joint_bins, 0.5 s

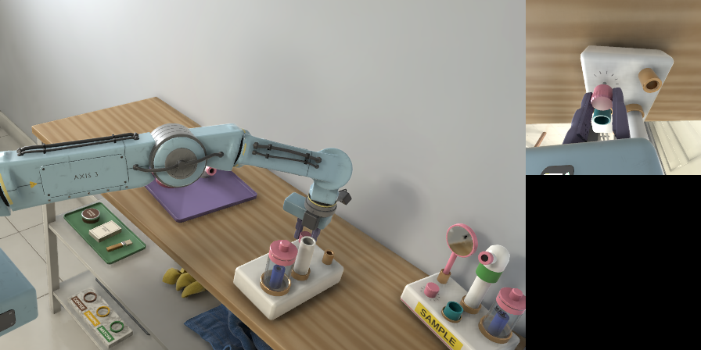R joints 24 75 -14 29 -13 91 112, 708 -328 89, 0 0 -100, 18 -98 0, 27. Torso joints 542. Base. Camera -111 -779 818, 67 51 -53, 68 -72 17

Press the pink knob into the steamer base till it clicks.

128 131 128 127 129 126 129 66 128 128 128 128
